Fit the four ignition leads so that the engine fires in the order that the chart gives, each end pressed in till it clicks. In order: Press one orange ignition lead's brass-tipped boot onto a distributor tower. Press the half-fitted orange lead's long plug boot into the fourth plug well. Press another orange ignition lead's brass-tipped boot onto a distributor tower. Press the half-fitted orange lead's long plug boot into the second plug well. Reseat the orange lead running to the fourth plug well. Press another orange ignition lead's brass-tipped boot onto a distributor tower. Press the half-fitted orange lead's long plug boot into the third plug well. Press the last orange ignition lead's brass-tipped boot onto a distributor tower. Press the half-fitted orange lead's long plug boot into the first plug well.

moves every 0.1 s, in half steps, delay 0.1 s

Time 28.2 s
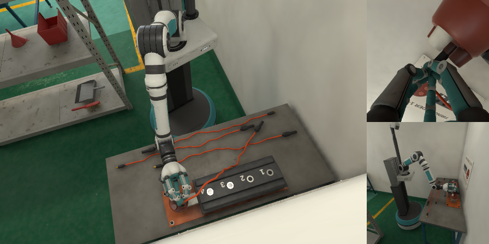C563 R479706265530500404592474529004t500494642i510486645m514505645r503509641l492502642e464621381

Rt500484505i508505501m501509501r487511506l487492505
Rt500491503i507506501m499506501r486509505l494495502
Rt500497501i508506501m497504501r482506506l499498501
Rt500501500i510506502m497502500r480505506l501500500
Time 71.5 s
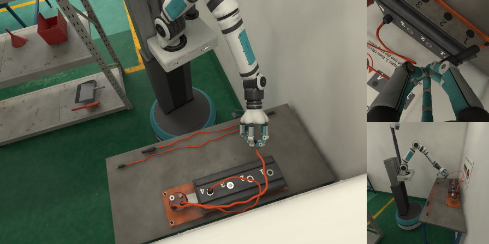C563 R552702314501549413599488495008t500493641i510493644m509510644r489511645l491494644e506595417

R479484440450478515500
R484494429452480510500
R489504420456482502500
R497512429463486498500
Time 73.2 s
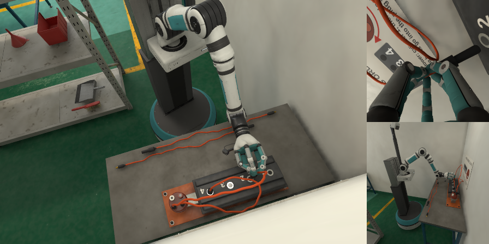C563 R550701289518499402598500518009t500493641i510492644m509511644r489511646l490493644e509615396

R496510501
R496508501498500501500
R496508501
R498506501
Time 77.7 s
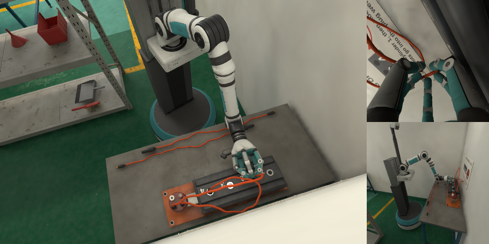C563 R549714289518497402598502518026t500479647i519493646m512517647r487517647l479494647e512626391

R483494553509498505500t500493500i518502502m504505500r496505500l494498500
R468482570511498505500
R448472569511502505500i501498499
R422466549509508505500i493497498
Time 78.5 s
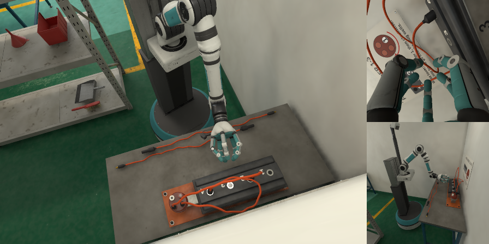C563 R524706305509510401599506510040t500472647i528491647m516522647r484522647l473492647e501605401

R399482466499522498500
R403486459499522498500
R407486452497520497500
R410490444495520496500
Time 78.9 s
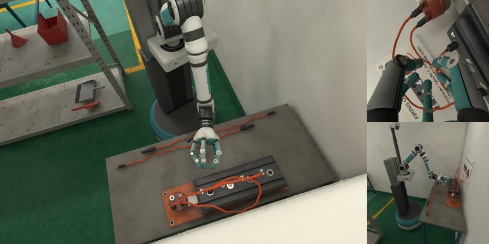C563 R499702295492509401600505493040t500472647i527491647m516522647r484522647l473492647e490604397

R418494438492518498500
R429498433490516497500
R442500432490514497500
R460502441490510497500
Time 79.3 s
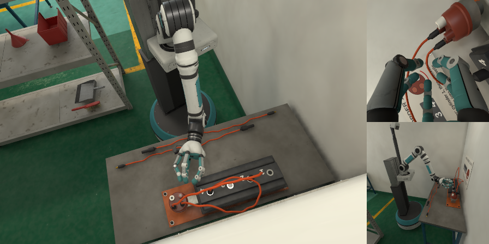C563 R484701282481504402598502482040t500472647i527491647m516522647r484522647l473492647e485608392

R477502456492506498500
R491500479
hold
hold
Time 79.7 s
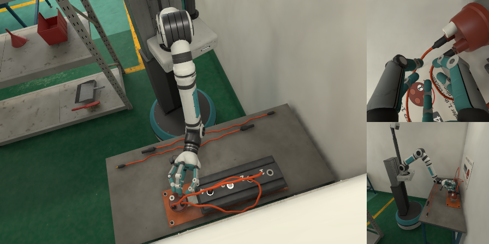C563 R480702274478500403597500478040t500472647i527491647m516522647r484522647l473492647e483615386

hold
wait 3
R501498502
hold
hold
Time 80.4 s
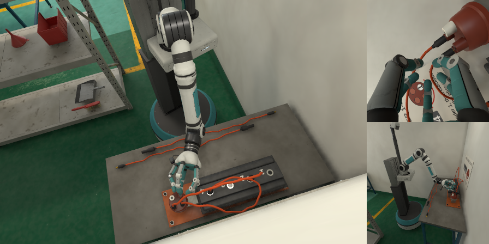C563 R480702274478500403597500478040t500472647i527491647m516522647r484522647l473492647e484615386

hold
R496500491502500509500
R497502481503500519500
R497506474505500526500
R496504470507500527500
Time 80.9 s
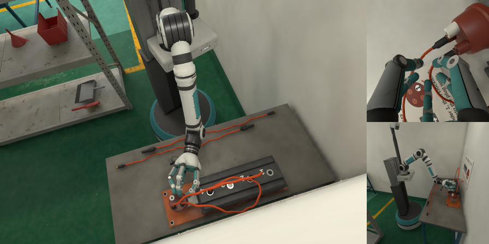C563 R480703271478500403597511478040t500472647i527491647m516522647r484522647l473492647e483617385

R495504472506500522500
R496504476504500516500
R497502482
R499500489t500503500i498500500m498498500r503499500l502500500
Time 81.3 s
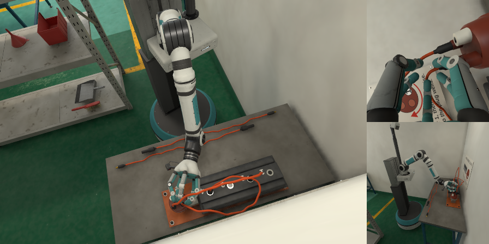C563 R480704265478500403594525478040t500472647i527491647m516522647r483522647l473492647e483620383

R499500496t500506500i495502500m497495500r504496500l506502500
Rt500509500i492503500m497495500r506493500l509503500
Rt500506500i490503500m496495500r504496500l506502500
R498498501t500506500i495502500m496495500r506495499l506502500
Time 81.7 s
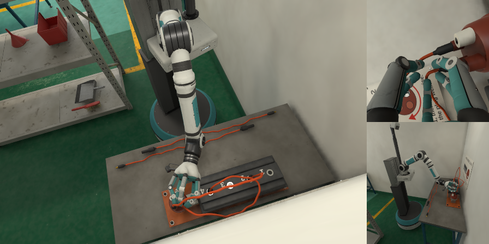C563 R480704263478500403594526478032t500477647i524492647m514519647r484519647l477493647e483621382

Rt500502499i497501499m499499499r505497498l502501499
Rt500507496i490504494m494493495r510490494l510503495
Rt500502500i496502499m499498500r504498499l502500500
Rt500503499i493502497m497496498r505496497l504501498
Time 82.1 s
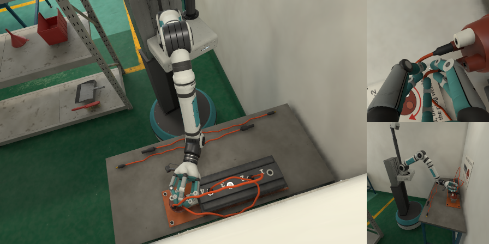C563 R479704263478500403594526478021t500483646i520493647m511515646r487515647l484495646e483621382

Rt500510495i481506489m491487491r510487491l515505491
Rt500500501i496502499m500500501r501499501l500500501
Rt500501502i499501500m502503502r499501502l497499502
Ri500501500r497504502
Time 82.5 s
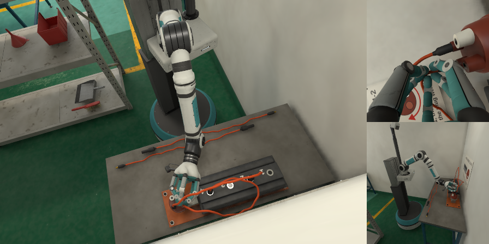C563 R479705263478500403594526478011t500488644i518493647m509512645r492511645l486495646e483621382

Rt500503501
Rt500505500i499501499l499500500
Rt500505500
Rt500505500
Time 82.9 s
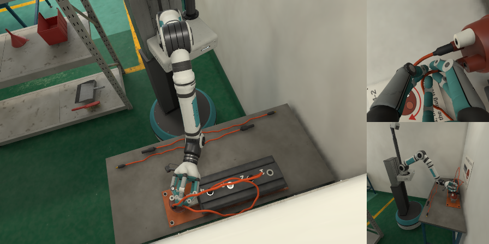C563 R479704263478500403594526478012t500491647i519493647m510515647r493513645l484494647e483621382

Rt500505500
Rt500505500
Rt500506500
Rt500511496i491504495m494492495r502493497l509503495
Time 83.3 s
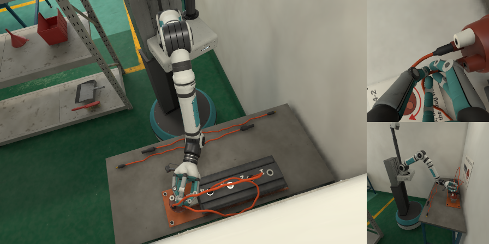C563 R479704264478500403594526478011t500494648i519493647m511515647r493515645l484495647e483621382

Rt500519486i475509484m484478483r512479485l525508484
Rt500529475i464512471m477467469r520468471l536512470
Rt500531473i468511472m476465465r521466467l535511469
hold
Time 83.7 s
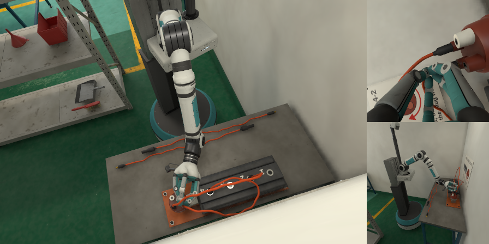C563 R479704263478500403594526478007t500496647i510497642m510513646r493513645l490498643e483621382

Rt500531474l532508471
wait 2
R499500502
R502504501
R502508501
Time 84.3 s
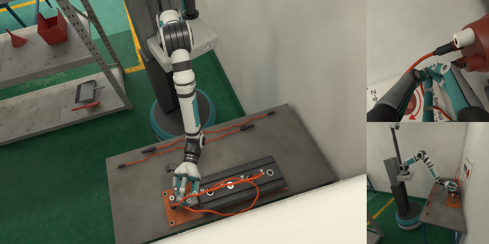C563 R479704264478500403594526478006t500496647i510497642m509513646r493512645l491499643e483621382

R501510502
R499514502
R499518502
R499520502
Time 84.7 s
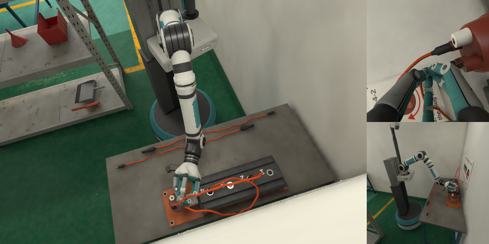C563 R480705263477499403594525478006t500496647i510497642m509513646r493512645l491499643e483623381

R499520504
R499520504504498501500
R499518504
R497510503
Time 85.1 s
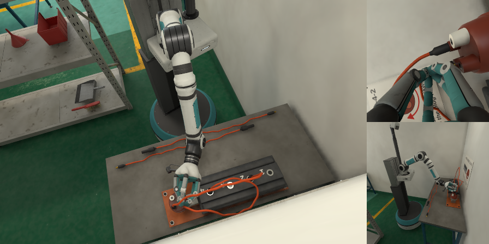C563 R480706263478498402594526478006t500496647i510496642m509512646r493512645l491498643e483623381

R497504503
R497498503
R499494504
hold
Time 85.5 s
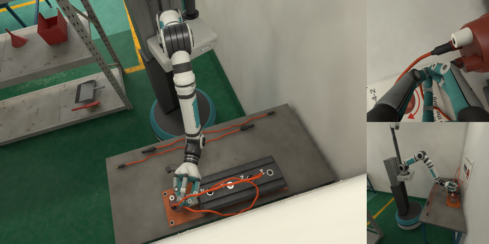C563 R480705263478499402594526479006t500496647i510497642m509513646r493512645l491498643e483622382

hold
hold
R498496501
R498494501
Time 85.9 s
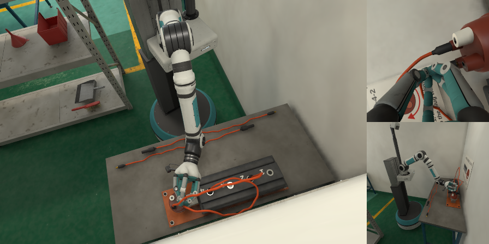C563 R480705263478500402594526479006t500496647i510497642m509513646r493512645l491498643e483621382

R499494502
hold
hold
hold
hold
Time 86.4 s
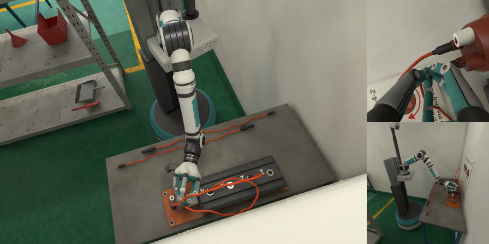C563 R480704264478500402594526479006t500496647i510497642m509513646r493512645l491498643e483621382

R500494500
hold
R499494502
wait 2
R500502500
R500508500
R499506502
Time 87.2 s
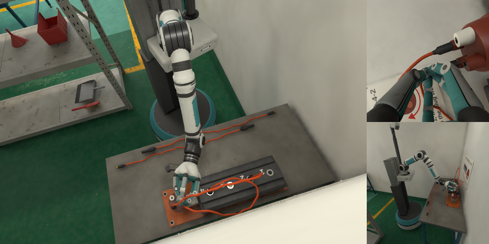C563 R480705264478500402594526479006t500496647i510497642m510513646r493511645l491498643e483621382

hold
hold
R498504501
hold
hold
R499504502
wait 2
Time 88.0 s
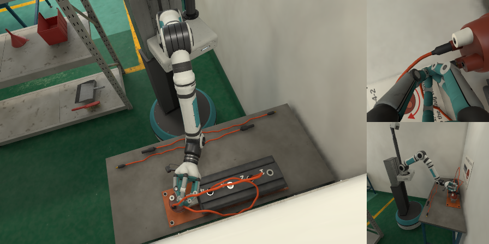C563 R480705263478499402594526479006t500496647i510497642m510513646r493511645l491498643e483622382

R498508501
R498512501
R499514502
R499514504
R497516503
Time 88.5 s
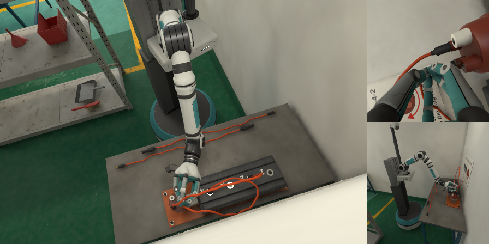C563 R480705263478499402594526479006t500496647i510497642m510513646r493511645l491498643e483622381

R497516503
R497516503
hold
hold
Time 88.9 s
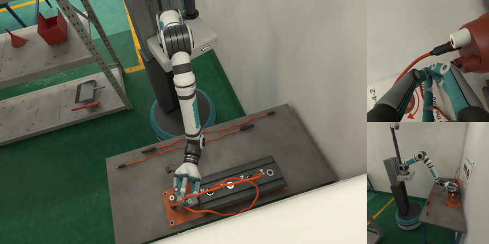C563 R480706263478498402594526479006t500496647i510497642m510513646r493511645l491498643e483623381

R497516503509500498500
R498518501515500498500
R498520501518500497500
R497524503518500497500
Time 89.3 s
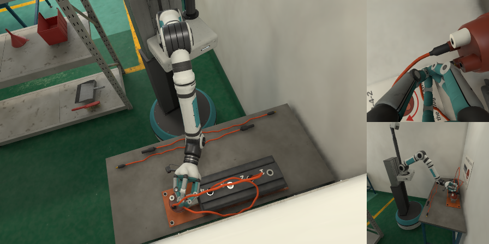C563 R480706263478504402594526480006t500496647i509497642m510513646r493511645l491498643e483622382

R497528503
R497532503
R496534505
R496536505
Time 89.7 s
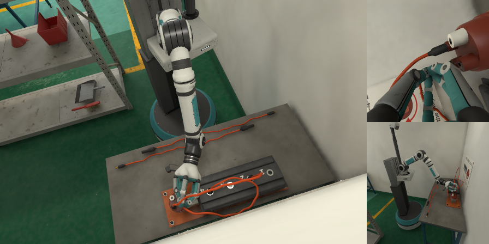C563 R480707263478507403595526481006t500496647i509496642m510513646r493511645l491498643e483620383

hold
hold
hold
R496524505
R496516505
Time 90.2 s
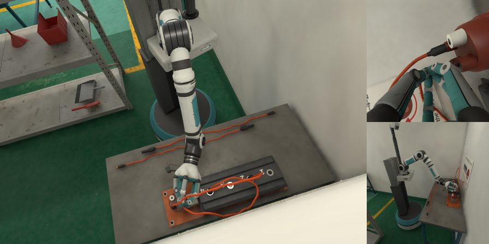C563 R480707263478507403595526481006t500496647i509496642m509513646r493511645l491498643e483621382

R497510503
R497504503
R497500503
R497496503i470510473
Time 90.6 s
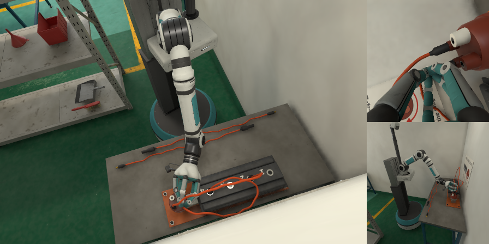C563 R480706263478509403595526481006t500496647i509497642m510513646r493511645l491498643e482619384

R499494504
R499492504
R498490501
R498490501
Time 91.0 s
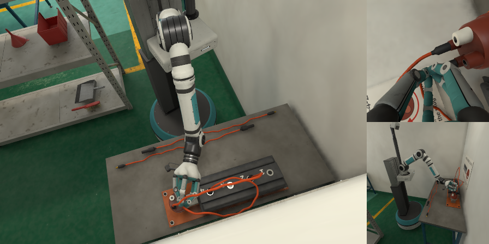C563 R480705263478510403595526482006t500496647i510497642m510513647r493511645l491499643e482617385

R499488502
R499488502
hold
R500490500
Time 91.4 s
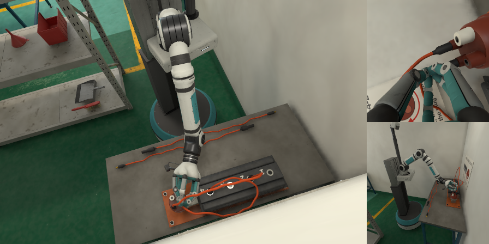C563 R480704263478511403595527482006t500496647i510497642m510514647r494511645l491499643e482616385

hold
Rl532508470
hold
R500498500501500498500m475466464
R500506500502500499500
R499514502504500499500
R499522502504500499500
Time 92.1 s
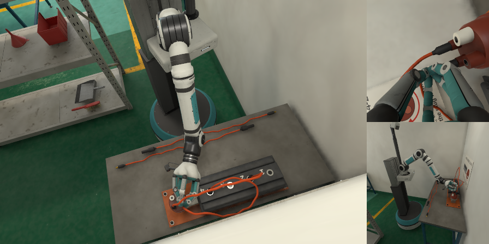C563 R480704263478511403595526482006t500496647i510497642m510514647r493511645l491499643e482616385

R499530502
R499536504504500499500
R499540504
R498544506
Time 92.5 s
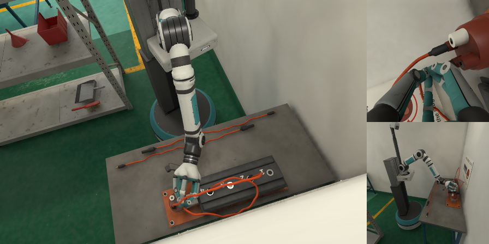C563 R480706263478511403595526482006t500496647i509496642m510513647r493511645l491499643e482618384

R498544506
R498546506
hold
hold
